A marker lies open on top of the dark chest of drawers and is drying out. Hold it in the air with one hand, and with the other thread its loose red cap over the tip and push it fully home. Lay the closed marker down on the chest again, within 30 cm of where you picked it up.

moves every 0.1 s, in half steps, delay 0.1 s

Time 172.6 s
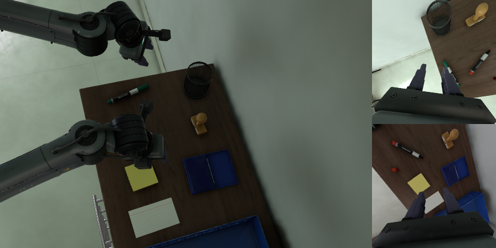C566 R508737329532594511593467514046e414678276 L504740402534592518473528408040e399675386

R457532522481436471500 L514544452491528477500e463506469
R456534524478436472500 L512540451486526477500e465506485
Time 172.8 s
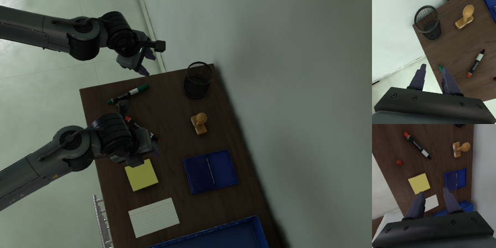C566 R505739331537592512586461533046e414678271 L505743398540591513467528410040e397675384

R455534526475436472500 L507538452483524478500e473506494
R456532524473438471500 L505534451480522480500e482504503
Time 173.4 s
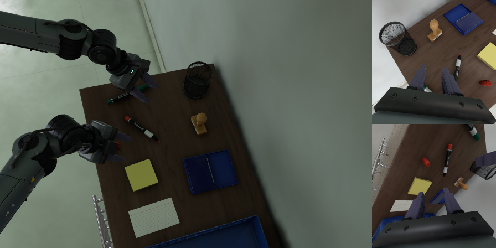C566 R489751340558580518521465591046e428674254 L507755380560577479450516415040e392676382

R453532525463448469500 L497520456471514486500
R456530524461450468500 L497516456470512488500
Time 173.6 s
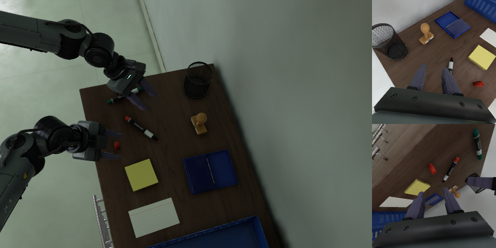C566 R485754342562576519504474596046e429674255 L506757376562573471447511416040e393676382

R463524521465458473500 L497512465473508490500
R473518516474470481500 L497508475481506493500
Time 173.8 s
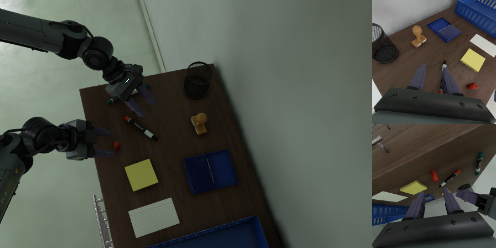C566 R480757344567571520483489598046e431674259 L506758372564566461444504417040e396675384

R483512508485482490500 L498504485489504495500
R493504503493492496500 L499502494
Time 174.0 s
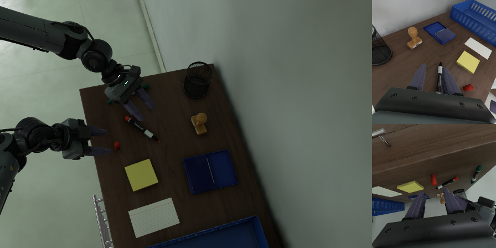C566 R478759346569569520473498596046e431675263 L506759369564562455443501418040e398675386

hold
L500500500
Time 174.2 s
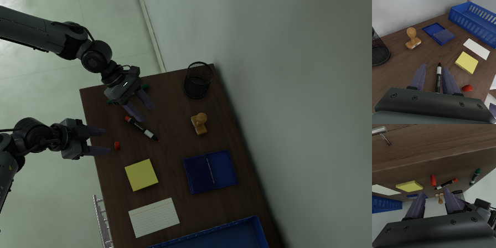C566 R477759346570569521472500596046e431675264 L506759369565561455442500418040e399675386

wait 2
R500502500
R505508503
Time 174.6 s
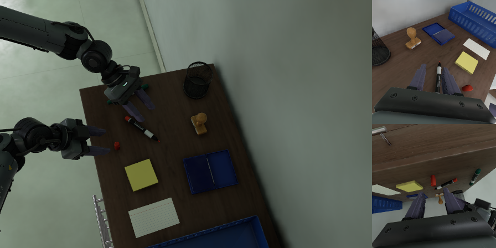C566 R477759346570569521472500596046e431675264 L506759369565561455442500418040e399675386

R513516506
R523528508
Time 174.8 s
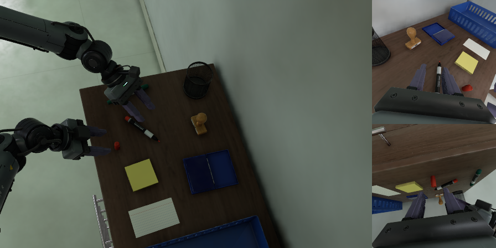C566 R479761346570569520472500596046e431675265 L506759369564562455442500418040e399675386

R531536510
R533540512
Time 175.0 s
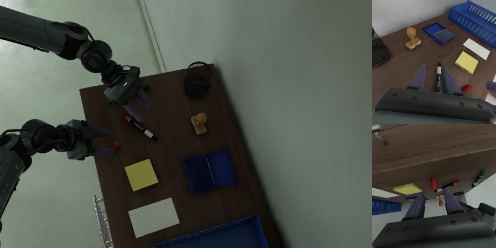C566 R481764347570569520472500596046e431675267 L506759369565562455442500418040e399675386

R529536511
R522526507
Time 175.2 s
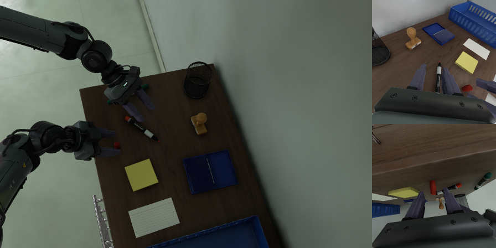C566 R485768348570569520472500596046e431676271 L506759369565562455442500418040e399675386

R514516504
R506508502
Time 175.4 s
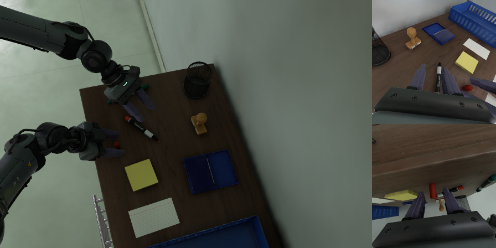C566 R487771349570569520472500596046e432676274 L506759369565562455442500418040e399675386

hold
hold
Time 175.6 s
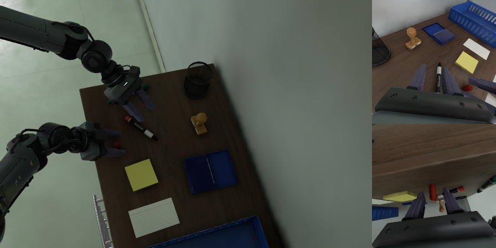C566 R487771349570569521472500596046e432676275 L506759369564562455442500418040e399675386

R500500500500500500460
R500500500500500500460
R500502500500500500460
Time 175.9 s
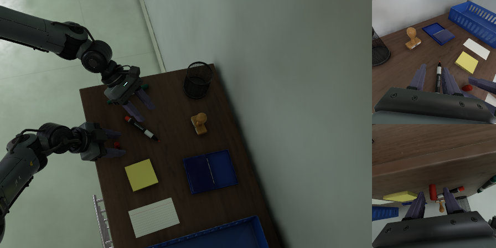C566 R487771349570569520472500596046e432676275 L506759369564562455442500418040e399675386

hold
R500500500500500500465
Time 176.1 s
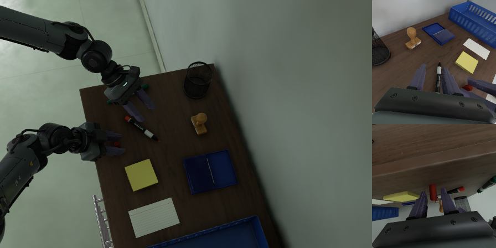C566 R487771349570569520472500596020e432676275 L506759369564562455442500418040e399675386

hold
hold
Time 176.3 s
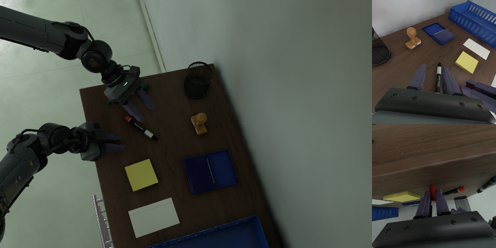C566 R487771349570569520472500596015e432676275 L506759369564562455442500418040e399675386

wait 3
R500492500 L498500499
R502482501502500501500
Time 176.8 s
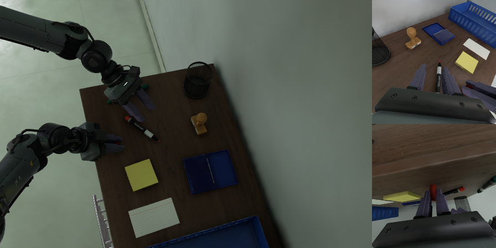C566 R487771349570569520472500596015e432676275 L506759369565562455442500418040e399675386

R509472496508502503500e517494466 L495500497
R520466491515502507500 L492500497
